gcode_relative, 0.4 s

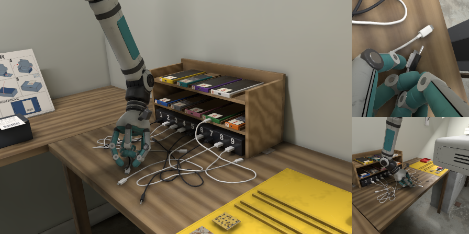R 454 41 16, -44 -48 -76, -59 80 -16, 23, tips 0 -23 146, -20 7 93, 12 16 146, 16 -1 117, 11 -9 118. Base. Camera 165 -793 459, 45 83 -34, 86 -50 -7

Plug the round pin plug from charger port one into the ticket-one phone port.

G91 G1 X-0.3 Y0.2 Z-6.1 A-4.5 B5.8 C-1.7 S22.4
M100 (thumb) 0.0 1.5 -1.5
M100 (ring) 2.1 11.0 12.7
M100 (little) -4.6 -11.2 11.6
